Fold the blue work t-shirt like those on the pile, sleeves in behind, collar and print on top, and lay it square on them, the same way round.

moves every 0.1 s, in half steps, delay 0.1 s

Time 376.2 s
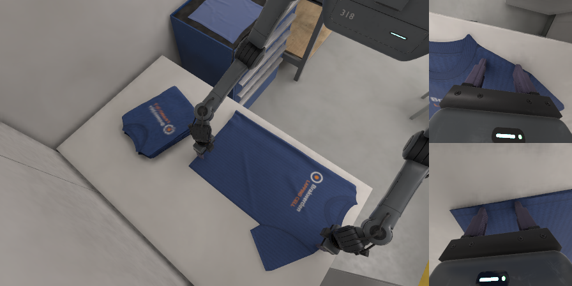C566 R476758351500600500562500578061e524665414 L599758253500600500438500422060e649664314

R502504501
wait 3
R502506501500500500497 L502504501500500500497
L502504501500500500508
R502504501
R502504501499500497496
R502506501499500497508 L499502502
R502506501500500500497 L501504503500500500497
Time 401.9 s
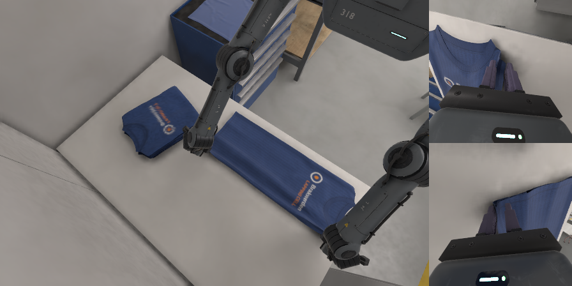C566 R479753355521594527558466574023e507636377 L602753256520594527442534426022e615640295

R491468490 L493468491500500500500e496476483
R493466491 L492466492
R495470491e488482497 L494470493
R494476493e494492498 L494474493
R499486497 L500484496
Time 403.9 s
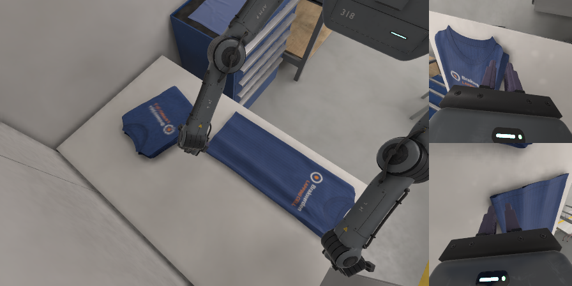C566 R476743352521594527558466574023e501628376 L600743253521594527441534427022e611639297

Le510476472
R500500500 Le512476470
R500500500500500500540 L500500500500500500540e514476471
R503498499500498500540 L500500504498498499540e518478473
R507498499498496499540 L500500511497496501540e523482471
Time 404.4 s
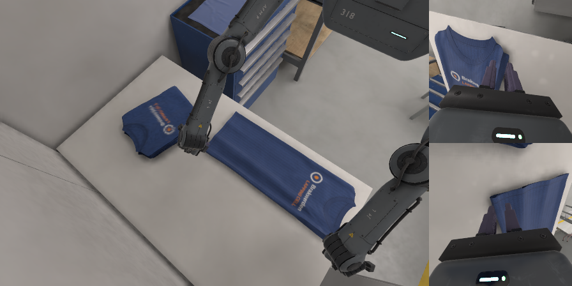C566 R476743352521594527558466574023e501628376 L600743253521594527441534427022e614633290

R510496496496492500540 L497500518497490503540e544480462
R517494490495488502540 L495498526497486503540e565478453
R525490482493484501529e473482517 L492494536494482504531
R530488480490480502500e471482518 L488494545491478507500
R532486481490478502500 L485494550490476509500
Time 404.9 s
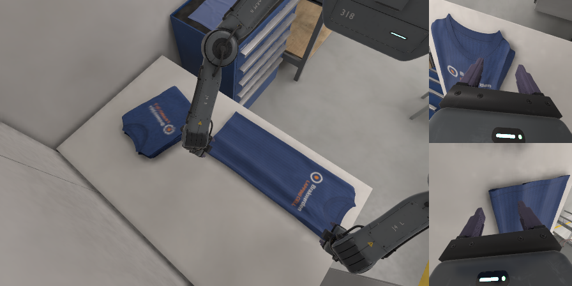C566 R480742349518595525551469580080e495623379 L599743260516595525449530419078e629627279

R534486480490476502500 L486494555490474509500
R536486481490476502500 L488494556491472507500e569512496
R537486479488476502500 L488494556491474507500e560512501
R534486480488476504500 L488496556490474509500
R534486480488476504500 L486496555490474509500
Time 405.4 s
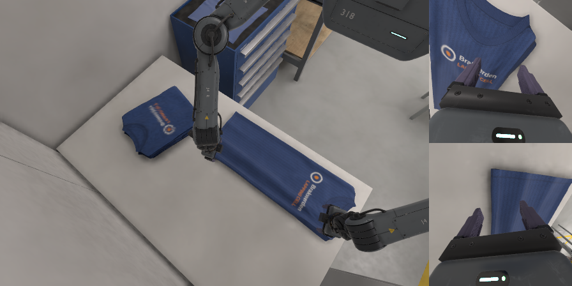C566 R490738344510598518533479592080e490617383 L596741274504598517469518407080e649627276

R535486478488476502500 L489496556491474507500
R534486480490476502500 L488494556491474507500
R535486478490474502500 L488496554491472507500
R537486479490476502500 L488496554488472508500
R534486482490478502500 L488496554488474508500
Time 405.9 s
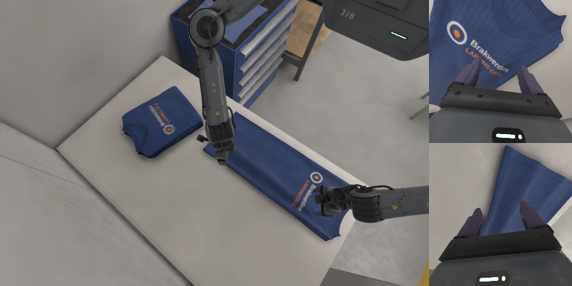C566 R499734338504599511513489599080e488612383 L592739287495600508490507401080e659630278

R531488483488478502500 L487494551491476507500
R527490483490480502500 L489496541493480506500
R521492487493484501500 L491498533494484504500
R515494489496490500500 L495498522497490503500
R509496495497494501500 L496498514497494503500
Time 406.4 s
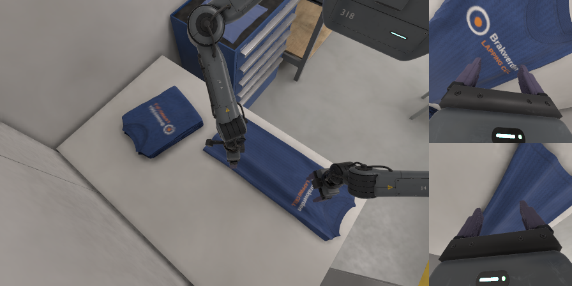C566 R508731333501600501491499600080e487610382 L589738301488599496514498401080e661635281

hold
hold
L498500499
hold
hold
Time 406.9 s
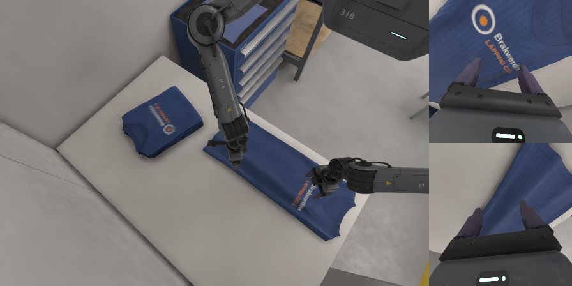C566 R509730332500600500488500599080e487610382 L589738303487599494517496402080e662636282

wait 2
Le516520518
Le529538534
Le531542541
Le527542544
Le526542548
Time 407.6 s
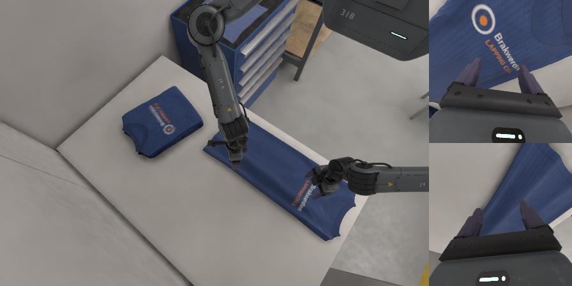C566 R509730332500600500488500599080e487610382 L589738303487599494517497402080e667642287

Le523540549
Le520540552
Le516540554
Le513538557
Le509536562
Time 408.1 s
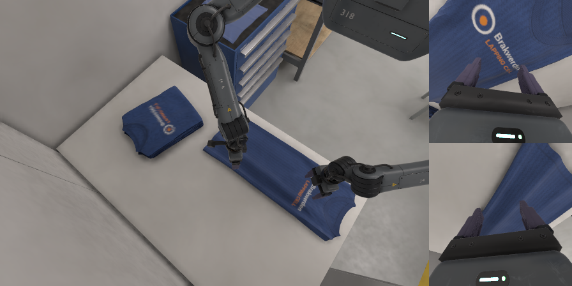C566 R509730332500600500488500599080e487610382 L589738303487599495517497401080e673653301

Le505536565
Le503534566
Le499532569
Le497530570
Le492526570
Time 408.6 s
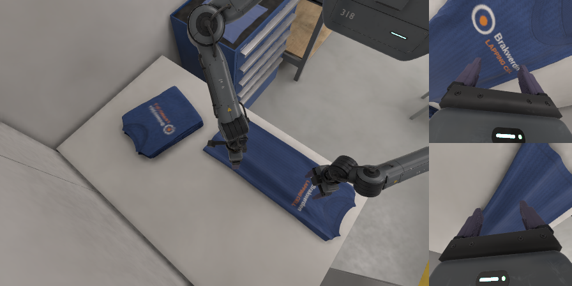C566 R509730332500600500488500599080e487610382 L589738303487599495517497401080e674663319

Le490522570
Le493514553
hold
hold
hold
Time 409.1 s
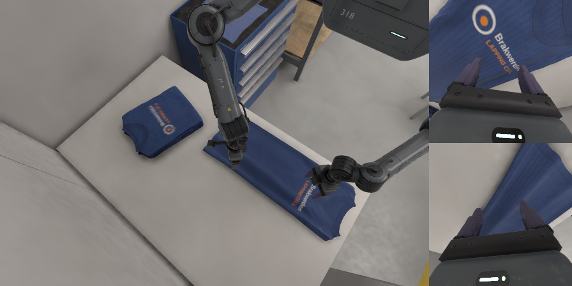C566 R509730333500600500488500599080e487610382 L589738303487599495517497401080e672668334

hold
R503498499500498500500 L500498504500498500500
R506494496500496500500 L498492510501496498500
R513488490500492500500 L495486517503492499500
R519484486500488500500 L491480527503488499500
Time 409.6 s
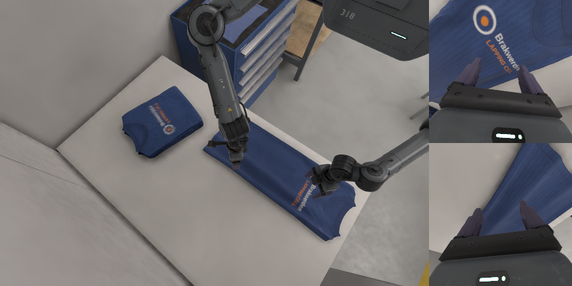C566 R509730332500600500487500599080e487609381 L589737304488599494518497402080e672668335

R529478482500482500500 L491472537502484496500
R534474480500478500500e514478471 L488466545502480496500
R535470478500478500500 L486464548503478497500
R539470475500476500500 L486462548503478497500
R539470475500476500500 L487462551503478497500
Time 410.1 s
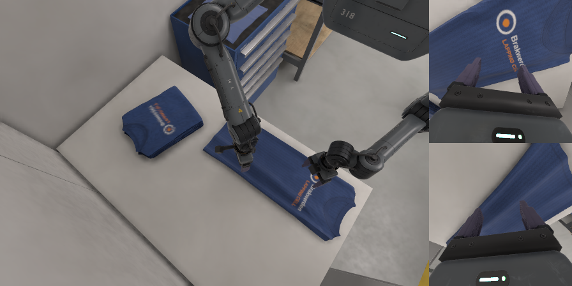C566 R516724328500600500472500596080e490605376 L586730313490599495532498405080e664671352

R539468473500476500500 L487460553502478494500
R539468473500476500500 L485460552502476494500
R537468474500474500500 L485460550503476497500
R539470475500474500500 L487460551503478497500
R541468474500476500500 L487460553503478497500
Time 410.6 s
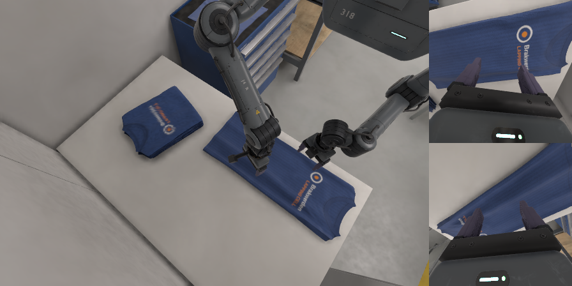C566 R528715320500600500448500586080e495599368 L582718328495600496554500416080e656669370

R539468473500476500500 L485460550503478497500e495494528
R538468472500476500500 L485462550503478497500e499496519
R536470476500476500500 L486462548503478497500e506498507
R533472477500478500500 L487464547503478497500e503498503
R530478480500482500500 L491472537503482497500e498498506
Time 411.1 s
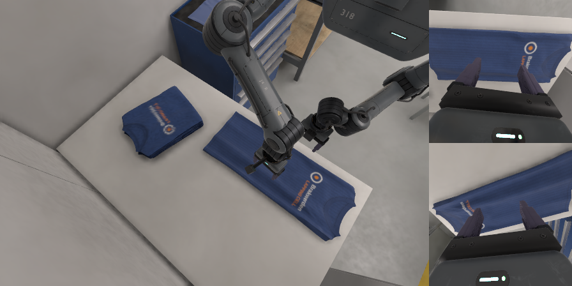C566 R537707313500600500432500573080e502594361 L579708341498600498569500428080e655668377

R523482486500486500500 L492478529503488497500e499500502
R515488491500490500500 L495484522501492498500e502502494
R509492493500494500500 L497490512e503502493
L498496506500498500500e502500494
Le501500498
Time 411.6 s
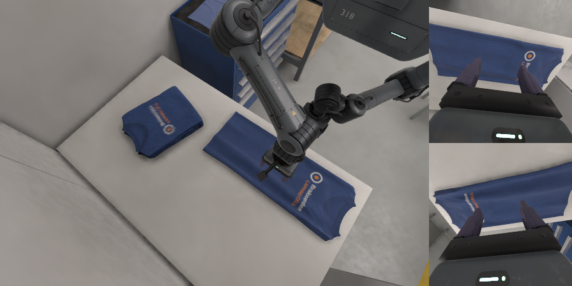C566 R544702309500600500422500562080e506591358 L577702350500600500578500437080e656668377

hold
hold
hold
R500506500 L500506500
R500516500e503510499 L500516500e500516500
R500528500e503524499 L501528498e499530502
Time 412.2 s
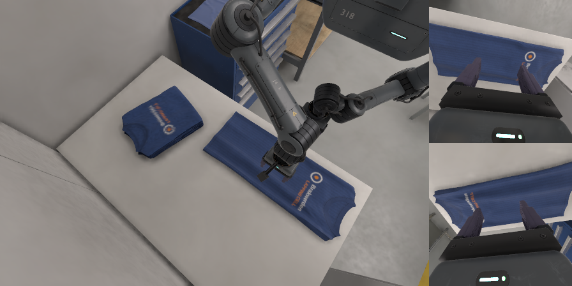C566 R544703309500600500422500562080e507591357 L576702350500600500578500438080e656668376

R500536500e500536500 L500538500e499538502
R500546500e501544498 L500546500e503540497
R500550500e503546499 L500548500e504542495
R500546500e501544498 L500546500e503542497
R500542500e500542500 L500542500e501542498
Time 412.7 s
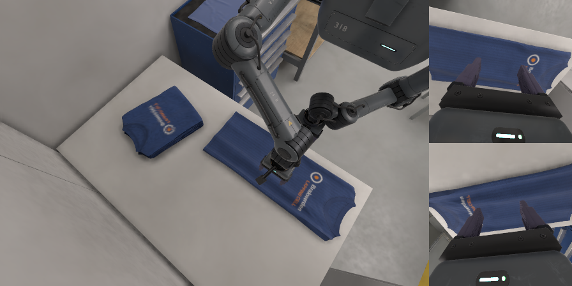C566 R544714309500600500422500562080e507601357 L576714350500600500578500438080e656678376

R500540500e500542500 L500540500e500542500
R500540500e500542500 L500540500e499542502
R500542500e500542500 L500542500e499542502
R500542500e500542500 L500542500e500542500
R500542500e500542500 L500542500e500542500
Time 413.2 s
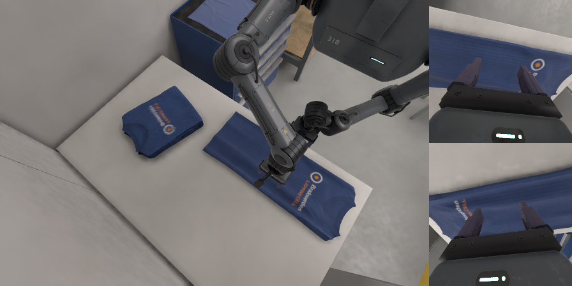C566 R544726309500600500422500562080e507613357 L576726350500600500578500438080e657689376

R500542500e500542500 L500542500e500542500
R500540500e500540500 L500540500e500542500
R500538500e500540500 L500538500e499540502
R500540500e500540500 L500540500e500540500
R500540500e500540500 L500540500e500540500
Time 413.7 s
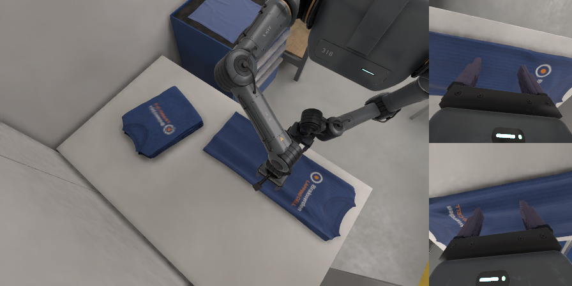C566 R544737309500600500422500562080e507624357 L576737350500600500578500438080e657701376

R500540500e500540500 L500540500e500540500
R500538500e500540500 L500538500e499540502
R500536500e500538500 L500536500e498540504
R500528500e497532501 L500528500e495540507
R500516500 L500516500e496526505
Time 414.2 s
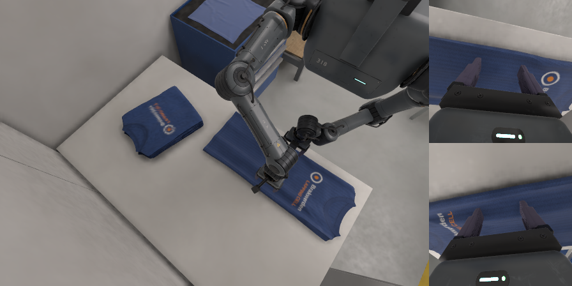C566 R544748309500600500422500562080e507635357 L576748350500600500578500438080e656712376

hold
hold
hold
R500502500
hold
R500502500 L500504500
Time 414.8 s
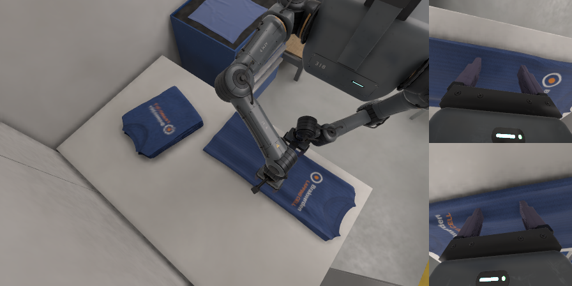C566 R544749309500600500422500562080e507637357 L576749350500600500578500438080e656715377

R500508500 L500508500
R500512500 L498512499
R500518500 L499518497
R498522499 L499520497
R500522500 L499522497
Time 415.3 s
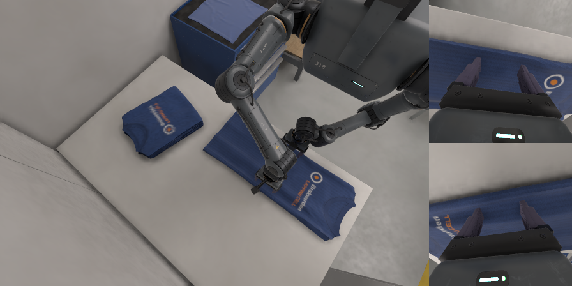C566 R544751309500600500422500562080e507639357 L576751349500600500578500438080e657716375

R500520500 L498522499
R500518500 L498518499
R500512500 L498512499
R501506498
hold
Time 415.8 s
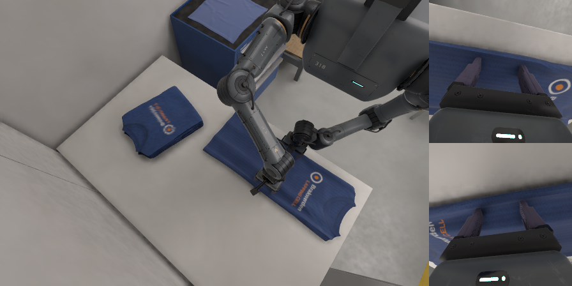C566 R544756309500600500422500562080e508643357 L576756349500600500578500438080e658716372

R500500500
hold
hold
R500504500 L500502500
R500506500 L500504500
R500508500
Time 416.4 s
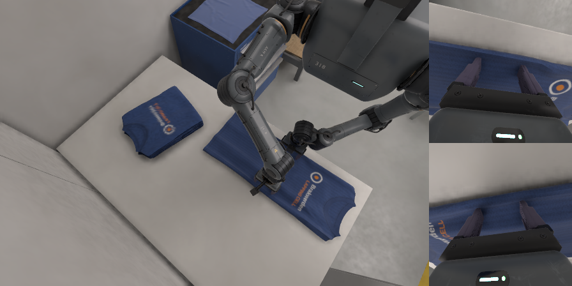C566 R544757309500600500422500562080e509643356 L576757349500600500578500438080e658716372

R500508500 L500502500
R500508500 L500504500
hold
hold
L500502500
R500506500 L501504498
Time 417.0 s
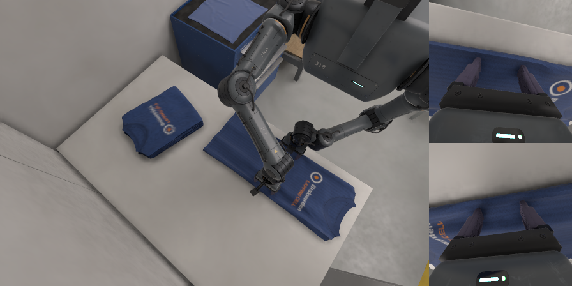C566 R544758309500600500422500562080e509644356 L576757349500600500578500438080e658717371

hold
L502504501
hold
hold
L502504501
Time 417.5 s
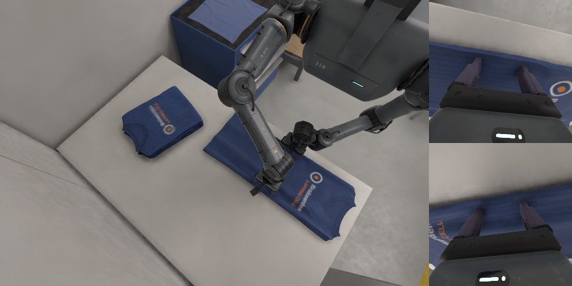C566 R544758309500600500422500562080e509644356 L576758349500600500578500438080e658717371

hold
hold
R500506500500500500497 L502504501500500500497
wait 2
L502506501501500498496
R499506502500500500497
L502504501500500500497
R501508503500500500497
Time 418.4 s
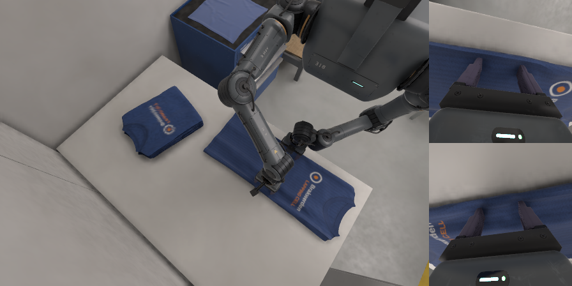C566 R544758308500600500422500562075e509644356 L576758349500600500578500438077e658717371

L502506501500500500497
R501506503500500500497
L502506501501500498497
R501506503500500500497
L502504501500500500497
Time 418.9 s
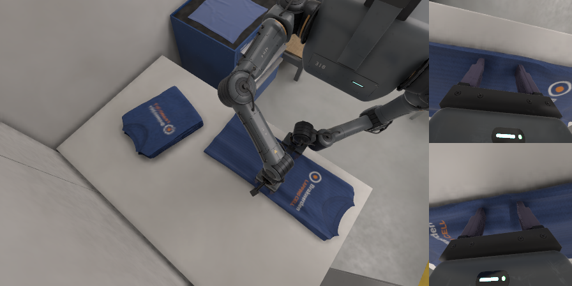C566 R544758308500600500422500562069e509644356 L576758349500600500578500438068e658717371

R501506503500500500497
L502506501500500500497
R500506504500500500497
L502506501500500500497
R501506503503500499497
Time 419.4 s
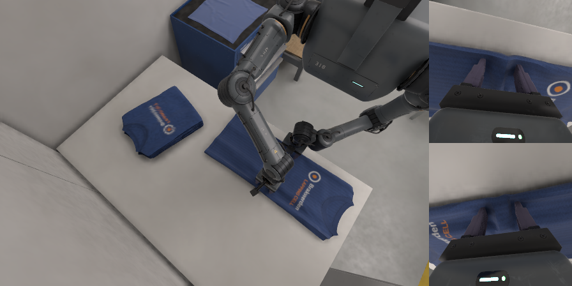C566 R544758308500600499422500562061e509644356 L576758349500600500578500438063e658717371

R501508503 L503506503500500500497
R501508503500500500497
R501506503 L502506501501500498497
R500506504500500500497
L502506501500500500497
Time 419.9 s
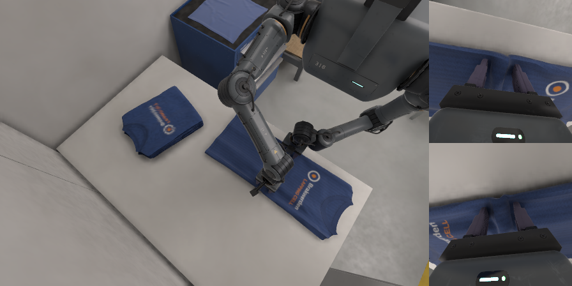C566 R544758308500600500422500562055e509644356 L575758349500600500578500438054e658717371

R501506503500500500497
L503506503500500500497
R501506503500500500497
L504506502501500498497
R500508504500500500497
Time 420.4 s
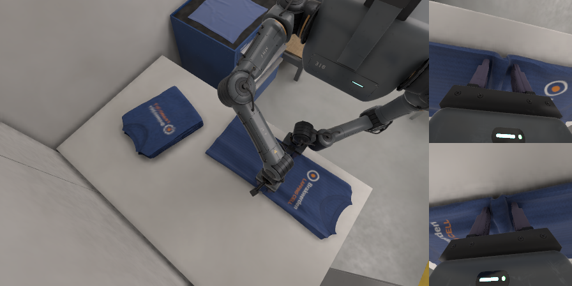C566 R544758308500600500422500562047e509644356 L575758349500600500579500438049e658717371

L502508501500500500497
R501506503502500501497
L504506502500502500497
R501506503501500498497
L501506503501500498497
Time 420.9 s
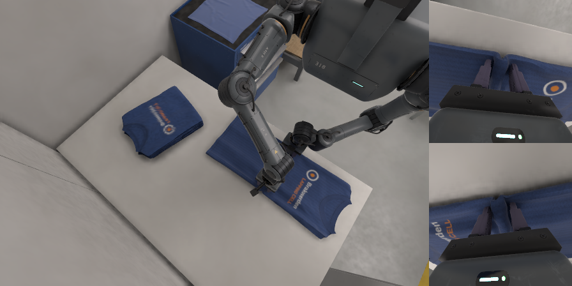C566 R544758308500600500422500562041e509644356 L575758349500600500579500438041e658717371

R500508504500498500497 L501508503
L502508501500500500497
R501506503500500500497 L504506502
L503506503500500500497
R500506504500500500497
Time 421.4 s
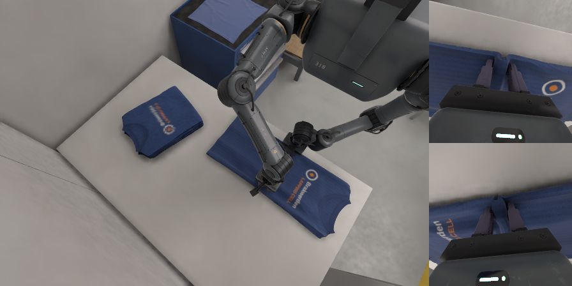C566 R544758308500600500422500562034e509644356 L576758349500600500578500438035e658717371

L502508501501500498497
R501508503502500501497
L503506503500500500497
R501506503500500500497
L504506502500500500497
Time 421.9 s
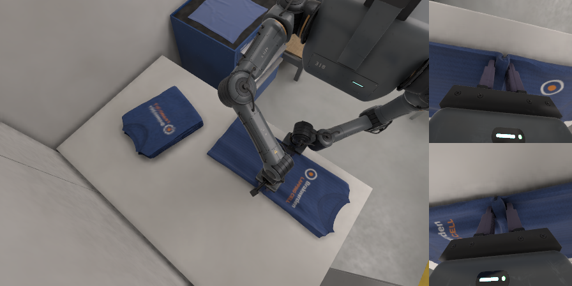C566 R544758308500600500422500562028e509644356 L575758349500600500578500438027e658717371

R500506504500500500497
L502506501501500498497
R501508503500500500497
L501508503500500500497
R500506504502500501497
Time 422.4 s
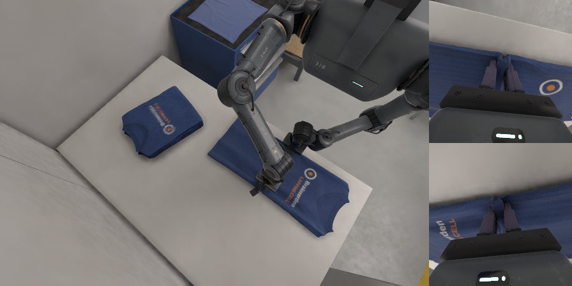C566 R544758308500600500422500562021e509644356 L575758349500600500579500438022e658717371

L504506502500500500497
R500506504500500500497
L504506502501500498497
R500508504500500500497
hold
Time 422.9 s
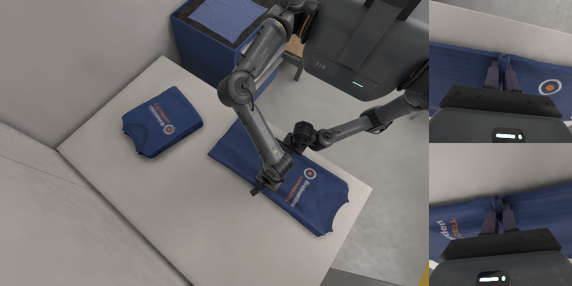C566 R544758308500600500422500562016e509644356 L576758349500600500579500438015e658717371

L503508503
R500506504
hold
L503506503
hold
R500508504
hold
hold
R500506504 L503508503
hold
hold
R500508504 L503506503
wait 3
R500508504502500501494 L501506503500502500494
hold
L503506503500500500494
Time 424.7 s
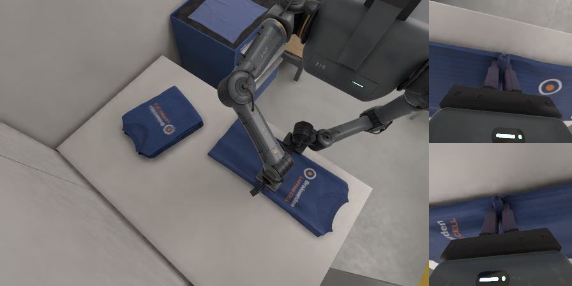C566 R544758308500600500422500562015e509644356 L575758349500600500578500438015e658717371

hold
L503506503501500498496
R500508504500500500496
hold
hold
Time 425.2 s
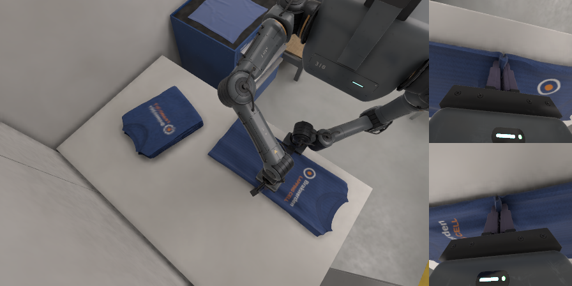C566 R544758308500600500422500562009e509644356 L576758349500600500579500438009e658717370

L501506503502500501497
R500508504503498499497 L501506503502500501497
L503506503500502500497
R500504504500500500497 L501504503500502500497
R500498504e500496500 L501498503501500498497e501492498
